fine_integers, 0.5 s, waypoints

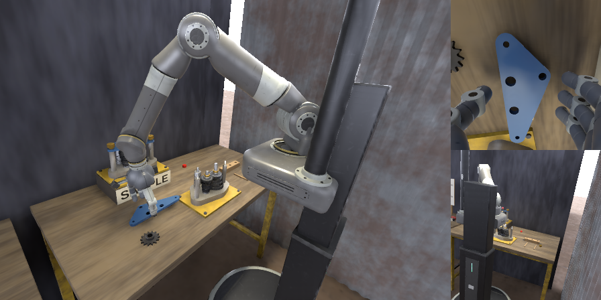R 484 307 56, 1 -15 -99, 98 -19 4, 100, tips 0 -64 176, 30 60 178, 0 60 178, -30 60 178. Base. Camera -159 665 589, 56 -74 -37, -77 -63 9
48424,30688,5637,23290,19193,-1321,10001,0,-6357,17631,3034,6038,17813,0,5973,17811,-3034,6042,17843,0,0,0

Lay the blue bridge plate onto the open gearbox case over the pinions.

48398,30513,3022,22980,19755,-1305,8782,0,-5449,17635,3034,5423,17812,0,5352,17810,-3034,5623,17842,0,-2,-1
